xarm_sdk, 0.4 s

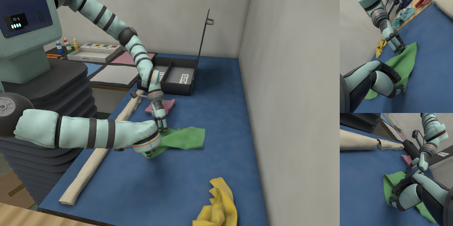R 472 -75 11, -1 4 -100, -17 98 4, 11, tips 14 31 102, 18 52 104, 4 56 104. L 464 59 11, 3 -4 -100, -64 76 -5, 12, tips 13 -30 102, 18 -52 104, 3 -56 105. Base. Camera 662 -528 527, -21 79 -58, 97 25 0
right.set_servo_cartesian([472.0, -75.1, 10.8, 177.9, 0.0, -170.1])
right.set_gripper_position(114)
right.move_thumb(13.8, 30.6, 101.7)
right.move_index(17.7, 51.7, 103.6)
right.move_middle(3.8, 56.4, 103.8)
left.set_servo_cartesian([464.1, 58.9, 11.2, -177.3, -0.3, -139.8])
left.set_gripper_position(122)
left.move_thumb(13.3, -29.7, 102.3)
left.move_index(17.6, -51.7, 103.8)
left.move_middle(3.3, -55.9, 104.6)
base.move(0.0, 0.0, 0.0)

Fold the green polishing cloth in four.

right.set_servo_cartesian([471.7, -75.5, 9.9, 177.9, 0.0, -170.1])
right.set_gripper_position(184)
right.move_thumb(12.5, 25.0, 104.5)
right.move_index(17.7, 53.1, 104.7)
right.move_middle(3.8, 56.0, 104.9)
left.set_servo_cartesian([463.6, 58.8, 9.0, -177.3, -0.2, -139.7])
left.set_gripper_position(184)
left.move_thumb(12.9, -24.4, 104.5)
left.move_index(17.6, -54.1, 105.1)
left.move_middle(3.3, -55.5, 104.6)
base.move(-0.1, 0.0, 0.0)
